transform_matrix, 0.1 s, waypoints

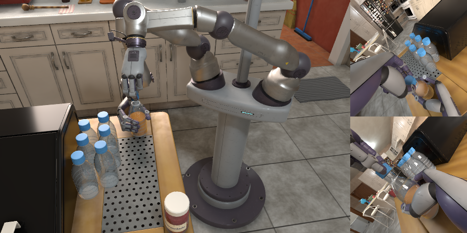R 499 -229 893, 32 94 -9, 95 -32 0, 35, tips 16 25 136, 25 78 137, 6 75 138, -14 80 133. L 493 -256 997, 0 1 -100, -91 -41 0, 23, tips 17 -32 137, 24 -71 138, 6 -72 138, -11 -28 71. Camera 1101 208 1491, -70 -35 -62, -44 90 -1
right matrix: 0.030 0.946 0.323 0.499 0.087 -0.324 0.942 -0.229 0.996 -0.001 -0.092 0.893; gripper: 0.035; thumb: 0.016 0.025 0.136; index: 0.025 0.078 0.137; middle: 0.006 0.075 0.138; ring: -0.014 0.080 0.133
left matrix: 0.412 -0.911 0.000 0.493 -0.911 -0.412 0.005 -0.256 -0.005 -0.003 -1.000 0.997; gripper: 0.023; thumb: 0.017 -0.032 0.137; index: 0.024 -0.071 0.138; middle: 0.006 -0.072 0.138; ring: -0.011 -0.028 0.071

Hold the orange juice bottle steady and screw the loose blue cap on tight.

right matrix: 0.036 0.945 0.326 0.499 0.097 -0.328 0.940 -0.229 0.995 -0.002 -0.104 0.892; gripper: 0.020; thumb: 0.017 0.053 0.128; index: 0.024 0.065 0.134; middle: 0.005 0.064 0.134; ring: -0.014 0.076 0.133
left matrix: 0.402 -0.916 0.001 0.493 -0.916 -0.402 0.009 -0.256 -0.007 -0.005 -1.000 0.995; gripper: 0.009; thumb: 0.019 -0.061 0.126; index: 0.023 -0.055 0.133; middle: 0.005 -0.057 0.132
